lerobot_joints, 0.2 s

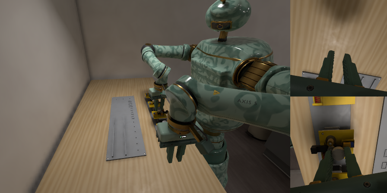R joints 103 12 -101 112 -120 96 -30, 377 3 86, 0 -1 -100, 98 18 0, 23. L joints 125 73 -115 115 129 -103 -17, 429 366 147, 0 -1 -100, 100 0 0, 18. Torso joints 282. Base. Camera 567 620 495, -16 -87 -47, -99 17 1
{"right_j1.pos": 102.9, "right_j2.pos": 12.3, "right_j3.pos": -100.6, "right_j4.pos": 111.5, "right_j5.pos": -119.9, "right_j6.pos": 95.8, "right_j7.pos": -30.4, "right_grip.pos": 21, "left_j1.pos": 124.8, "left_j2.pos": 72.9, "left_j3.pos": -115.2, "left_j4.pos": 115.5, "left_j5.pos": 128.6, "left_j6.pos": -103.4, "left_j7.pos": -16.8, "left_grip.pos": 17, "t1.pos": 281.9, "forward.pos": 0.0, "left.pos": 0.0, "turn_left.pos": 0.0}

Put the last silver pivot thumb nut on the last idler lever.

{"right_j1.pos": 99.6, "right_j2.pos": 13.1, "right_j3.pos": -97.5, "right_j4.pos": 111.7, "right_j5.pos": -123.6, "right_j6.pos": 99.8, "right_j7.pos": -2.5, "right_grip.pos": 12, "left_j1.pos": 124.8, "left_j2.pos": 72.9, "left_j3.pos": -115.2, "left_j4.pos": 115.5, "left_j5.pos": 128.6, "left_j6.pos": -103.4, "left_j7.pos": -16.8, "left_grip.pos": 17, "t1.pos": 281.9, "forward.pos": -0.1, "left.pos": 0.0, "turn_left.pos": 0.0}
